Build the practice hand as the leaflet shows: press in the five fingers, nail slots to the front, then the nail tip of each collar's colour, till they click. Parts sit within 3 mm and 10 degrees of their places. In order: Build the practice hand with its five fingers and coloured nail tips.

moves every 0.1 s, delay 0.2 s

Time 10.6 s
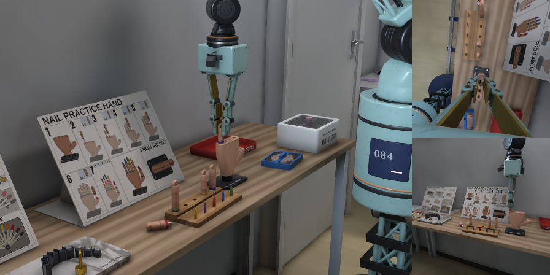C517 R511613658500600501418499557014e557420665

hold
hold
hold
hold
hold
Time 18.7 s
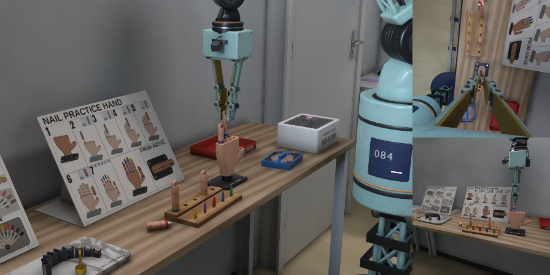C517 R515604663500600500418500558016e567413670

R500505500
R500505500
R500505500
R500505500
R500505500
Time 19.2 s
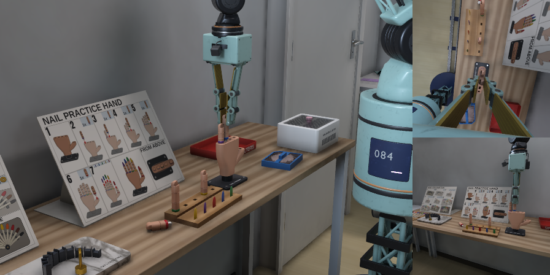C517 R515607663500600500418500558016e564415669

R500505500
R500507500
R500509500
R500511500
R500512500
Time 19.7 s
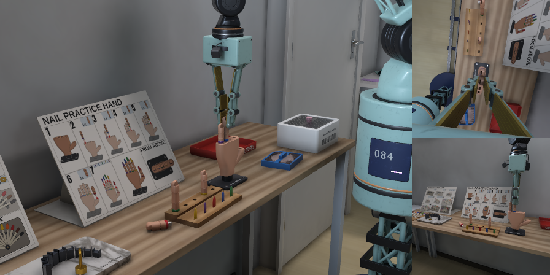C517 R515608663500600500418500558016e563416669

R499501500
hold
hold
hold
hold
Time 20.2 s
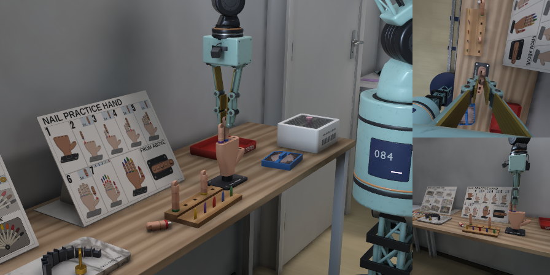C517 R515608663500600500418500558016e563416669

hold
R499501500500500500522
hold
hold
hold
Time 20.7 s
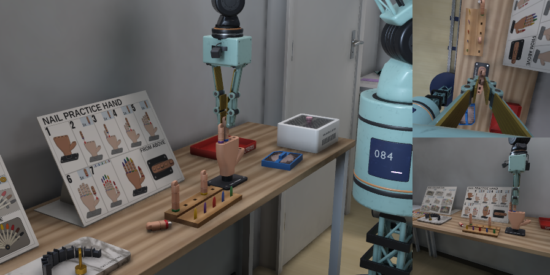C517 R515608663500600500418500558016e563416669

hold
hold
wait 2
R500493500
R500485499
R499475496
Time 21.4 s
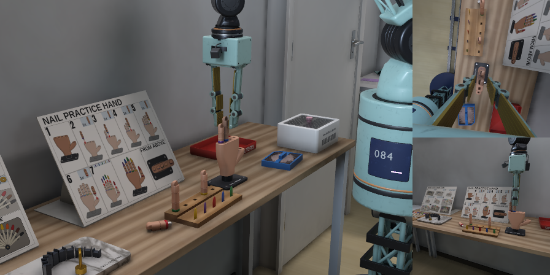C517 R514608663500600500418500558038e563416669

R495472490
R489479480
R483490469500499500500
R478503461
R478511458500499499500
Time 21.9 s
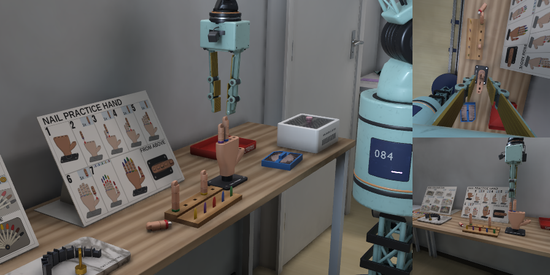C517 R511596657499600500418499558038e572410668

R476516457
R477516457499499500500
R477516457498498501500
R477517456
R476517457
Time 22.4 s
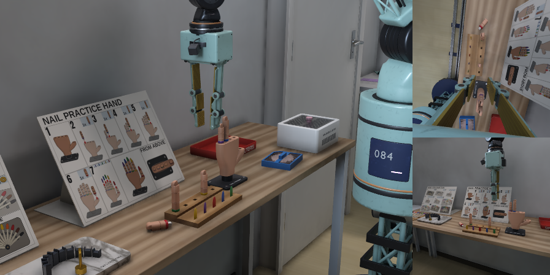C517 R499602634501600502417500556038e562419654

R476516457498499501500
R477516457
R477517457498499502500
R480518462
R483520468498499502500
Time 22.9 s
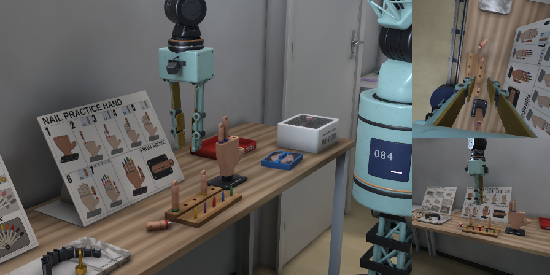C517 R487611611502600501416501555038e551431639

R489521479
R494521489
R497517496
R499511499
R500506501
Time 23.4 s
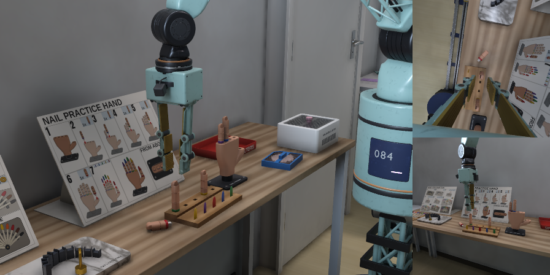C517 R480621599501600501416500554038e544442629

hold
R500500500
hold
hold
hold
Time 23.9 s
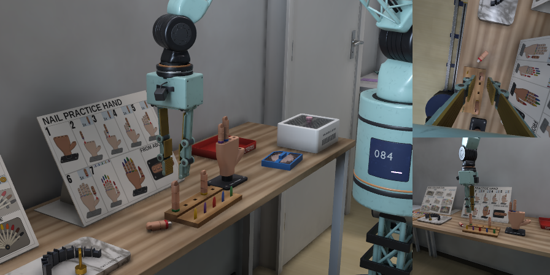C517 R480624599500600500416500554038e542443629

R500504500
R500509500
R500516500
R500520500
R500521500
R500519500
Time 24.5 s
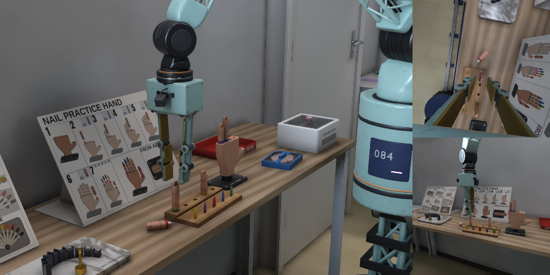C517 R480628599500600500416500554038e541445628

R500512500500500500500
R500506500
hold
R500501500
R501500500500500500462
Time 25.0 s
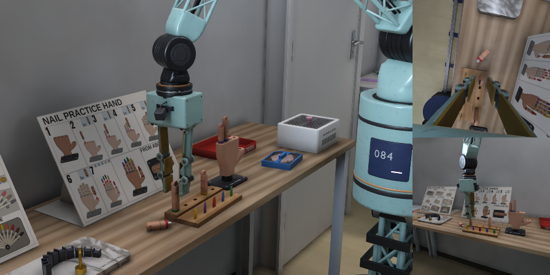C517 R480636599500600500416500554038e536451626

hold
R500500500
hold
hold
hold
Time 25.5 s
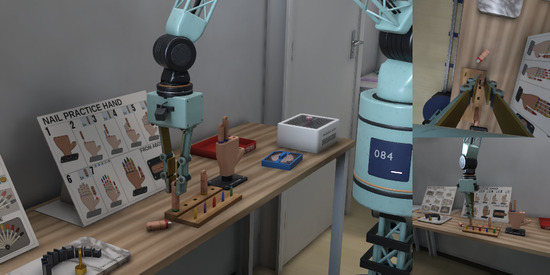C517 R480636599500600500416500554018e536451626

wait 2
R500497500
R500492500
R501482500
R502472502
R505465510
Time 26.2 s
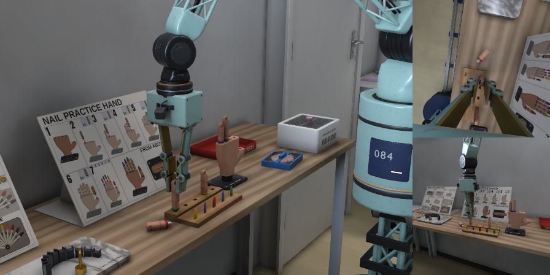C517 R480634599500600500416500554017e537450626

R510463519
R515466528
R519468534
R520471538501501499500
R521470539
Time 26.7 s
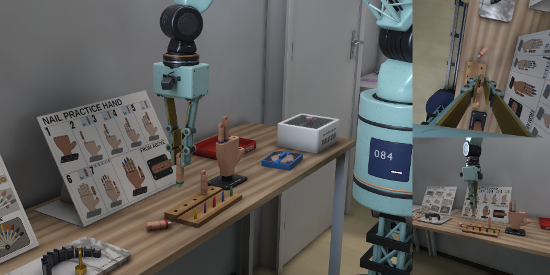C517 R485617606499600499416500554017e547436634

R521471539501501498500
R521471539
R520471539502501498500
R521471539
R521471539502501498500
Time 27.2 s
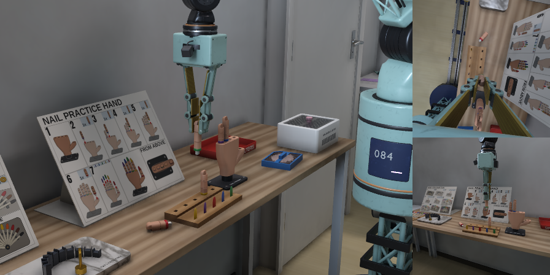C517 R496601627499600498416500555017e561420650

R521471540
R521473540502501498500
R522477540
R522484541502501498500
R522494541
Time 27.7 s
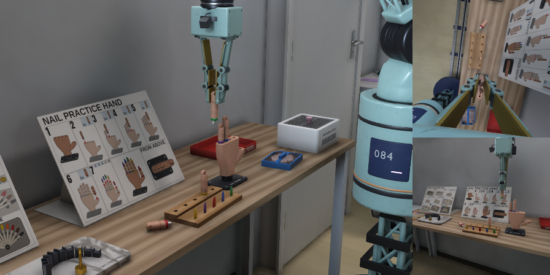C517 R507585648499600498417500556017e579407665

R518508534502501499500
R513520524502501499500
R506531513
R502536505
R500532501
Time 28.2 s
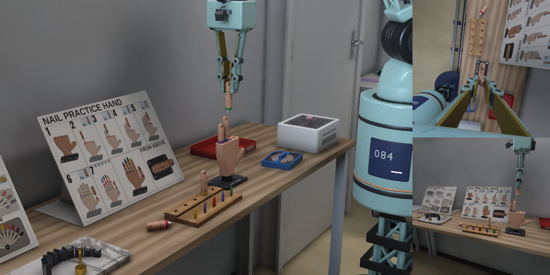C517 R517585666500600498418500557017e585403674

R501524500
R501516500
R500510500
hold
hold
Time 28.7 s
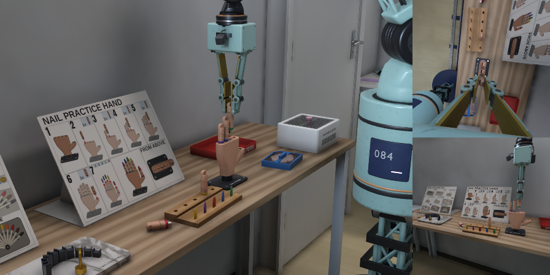C517 R518600668501600500418500557017e571410673

R500500500
hold
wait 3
R500502500
R500504500
R500506500
